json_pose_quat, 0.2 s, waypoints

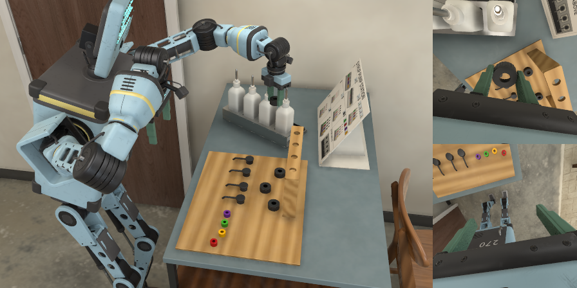R 318 -181 433, 0 0 -100, 0 -100 0, 110. L 584 324 245, 1 0 -100, 76 -65 1, 40. Base. Camera 741 -1183 1172, -20 77 -60, 97 23 -4
{"right": {"position": [0.318, -0.181, 0.433], "rotation": [0.001, 1.000, 0.000, -0.001], "gripper": 0.110}, "left": {"position": [0.584, 0.324, 0.245], "rotation": [0.002, 0.908, 0.420, 0.005], "gripper": 0.040}, "base": [0.000, 0.000, 0.000]}

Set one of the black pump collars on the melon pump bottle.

{"right": {"position": [0.318, -0.182, 0.433], "rotation": [0.000, 1.000, 0.000, -0.001]}, "left": {"position": [0.610, 0.392, 0.290], "rotation": [0.001, 0.857, 0.515, 0.002], "gripper": 0.031}}
